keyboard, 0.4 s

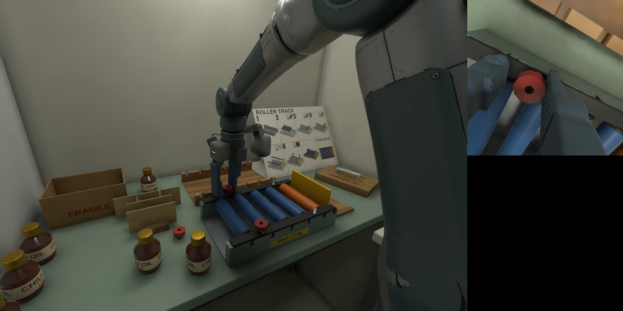R 0 303 543, 0 100 0, 78 0 62, 38. Base. Camera 377, 1 34 94, 100 -3 0

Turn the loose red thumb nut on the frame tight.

> a9 r2 w7 q45
